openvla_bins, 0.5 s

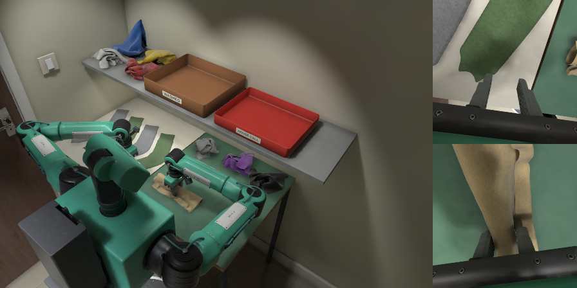R -181 220 1514, -3 76 65, -60 51 -61, 29. L -416 92 1549, -3 75 66, 80 42 -43, 40. Base. Camera 1960, 3 -75 -66

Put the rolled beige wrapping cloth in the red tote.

127 117 117 129 128 128 42 128 128 128 128 128 128 92 128 128 128
